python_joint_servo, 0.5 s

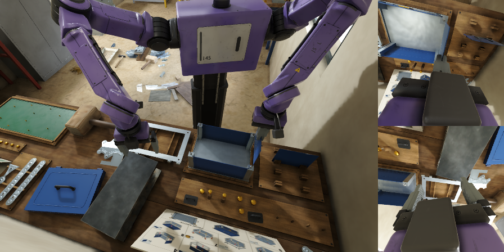R joints 148 52 20 110 -43 -75 53, 467 -331 242, 0 0 -100, 0 -100 0, 94. L joints 139 14 34 112 -31 -55 -131, 440 99 220, 0 0 -100, 35 94 0, 1. Torso joints 816. Base. Camera 797 -170 765, -62 2 -78, 8 100 -4
right.servo_j([2.578, 0.909, 0.346, 1.928, -0.754, -1.315, 0.921])
right.gripper.move(0.094)
left.servo_j([2.424, 0.237, 0.601, 1.959, -0.544, -0.951, -2.279])
left.gripper.move(0.001)
torso.move(0.816)
base.move(0.000, 0.000, 0.000)

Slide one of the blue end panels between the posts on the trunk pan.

right.servo_j([2.577, 0.910, 0.347, 1.927, -0.754, -1.315, 0.920])
left.servo_j([2.394, 0.217, 0.584, 1.958, -0.584, -0.895, -2.269])
left.gripper.move(0.000)
